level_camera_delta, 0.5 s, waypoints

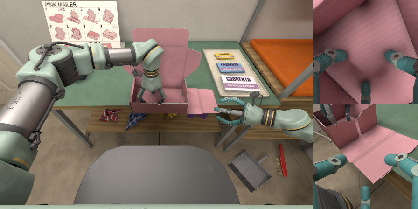R 275 494 357, -78 37 50, 60 65 46, 69, tips 0 -43 146, 37 21 147, -37 21 147. L -22 508 434, 0 100 -1, 4 1 100, 70, tips 0 43 147, 37 -21 147, -37 -21 146. Base. Head 0 52. Camera 526, 0 79 61, 100 0 0

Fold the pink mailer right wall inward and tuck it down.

R485503528500500500499t500500500i500500500m500500500 L500510500501500500506t500500500i501502501m492498502 B500500500
